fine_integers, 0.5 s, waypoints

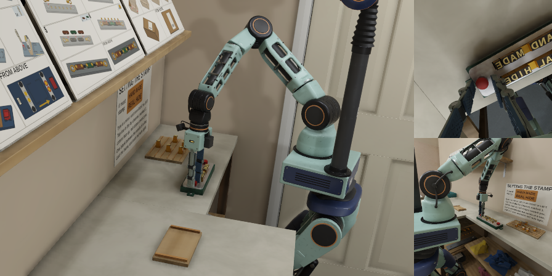R 374 251 869, -1 0 -100, -2 -100 0, 37. Base. Camera -293 1864 1665, 34 -87 -35, -91 -40 10
37446,25051,86896,31385,-340,-132,3725,0,0,0

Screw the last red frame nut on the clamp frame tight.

37443,25036,86930,31084,4664,-86,2124,-11,-17,0
